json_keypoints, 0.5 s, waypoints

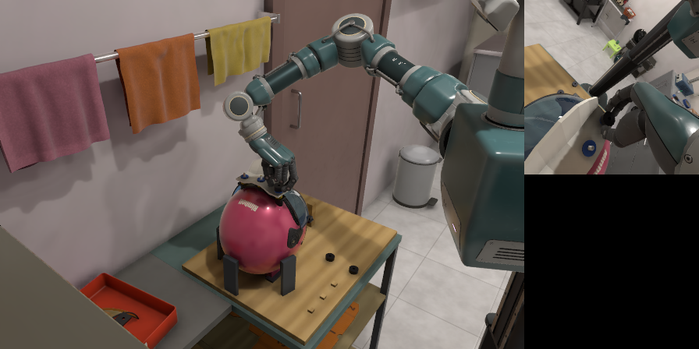R 436 -270 1084, 1 1 -100, -96 27 0, 24, tips 15 27 124, 23 67 125, 6 67 125, -10 40 66, -22 39 59. Base. Camera 330 646 1639, 14 -86 -50, -99 -16 0
{"arm": {"points": [435.2, -271.4, 1204.4, 457.4, -276.3, 1084.5, 414.6, -264.5, 1084.3], "thumb": [14.9, 27.3, 124.1], "index": [23.3, 66.8, 125.1], "middle": [6.0, 66.7, 125.5], "ring": [-9.8, 40.3, 65.7], "little": [-21.6, 39.3, 59.2]}, "base": [0.0, 0.0, 0.000]}

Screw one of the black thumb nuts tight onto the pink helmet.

{"arm": {"points": [435.0, -271.4, 1203.3, 446.7, -277.5, 1083.4, 425.6, -263.4, 1083.3], "thumb": [16.1, 41.0, 120.5], "index": [22.5, 60.2, 123.7], "middle": [6.0, 59.3, 123.1], "ring": [-9.8, 40.4, 62.7], "little": [-20.6, 39.3, 56.2]}, "base": [0.1, 0.0, 0.000]}
